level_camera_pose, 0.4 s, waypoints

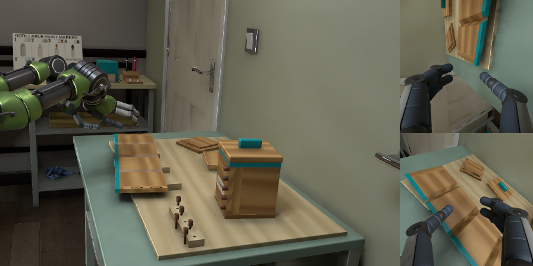R -202 354 1272, 59 59 55, 80 -41 -44, 49, tips 0 -34 146, 12 33 146, -12 33 146. L -324 395 1460, 85 50 17, -49 87 -10, 50, tips 0 34 146, 12 -33 146, -12 -33 146. Base. Camera 1296, 2 28 96, 100 -6 0
R449588568559559555580459456049t500500500i500500500m500500500 L419599615585550517451587490050t500500500i500500500m500500500 B500500500

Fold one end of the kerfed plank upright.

R451594571559559555580459456050 L422604616585550517451587490050i500499500m500499500
